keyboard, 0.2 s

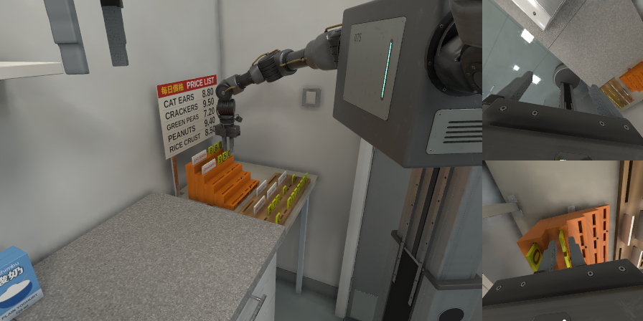R -72 468 1267, 0 100 0, 89 0 -46, 24. L -170 13 360, 0 100 0, -3 0 100, 110. Base. Camera 1435, -1 38 92, 100 2 0

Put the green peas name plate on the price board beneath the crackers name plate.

R> d4 r20 s4
